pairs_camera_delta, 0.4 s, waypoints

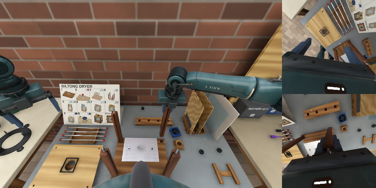R 129 78 555, 0 65 76, 100 2 -2, 26. L -388 83 430, 0 76 65, 77 -41 48, 110. Base. Head 0 40. Camera 712, 0 -77 -64

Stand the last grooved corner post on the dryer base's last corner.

R: position x=+0 y=+26 z=-7 rotation rx=-0.4 ry=+0.0 rz=+0.0 grip=-14 | L: position x=+0 y=+0 z=+0 | base forward=+0 left=+0 turn_left=+0.0 | head pan=+0.1 tilt=+0.0
